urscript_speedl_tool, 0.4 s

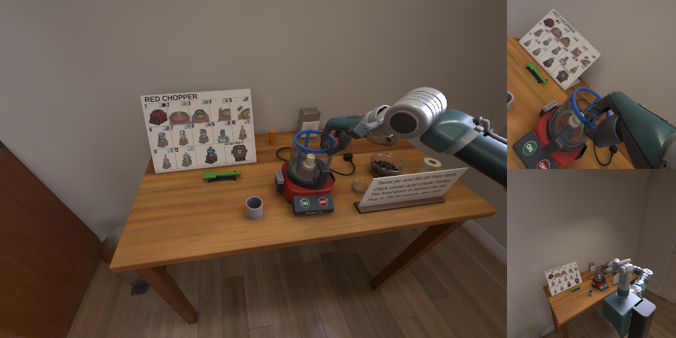R 213 332 453, -9 98 18, -42 -20 88, 1, tips 16 40 123, 24 56 126, 9 56 125, -10 43 56, -22 42 51. Base. Camera 554, 0 67 75, 100 0 0

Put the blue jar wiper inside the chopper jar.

speedl(in_tool([-0.001, 0.000, 0.000, 0.00, 0.00, 0.00]), a=5)
rq_move(231)
set_thumb([-0.002, -0.021, 0.002])
set_index([0.002, 0.018, 0.000])
set_middle([0.003, 0.020, 0.001])
set_ring([0.000, 0.000, 0.000])
set_little([0.000, 0.000, 0.000])
set_base([0.000, 0.000, 0.000])
